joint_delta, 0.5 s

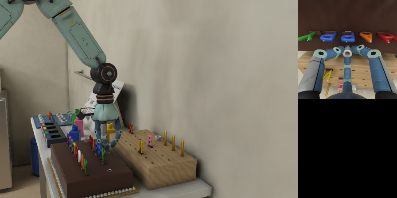R joints -3 27 113 -6 33 -53, 458 9 98, 3 -5 -100, 49 87 -2, 17, tips 0 -16 146, 15 9 146, -14 8 146. Torso joints 315. Base. Camera 175 -924 433, 42 89 -17, 91 -42 2

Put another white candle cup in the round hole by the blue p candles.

R500517502497481503499t500499500i501501500m499501500 B500500500
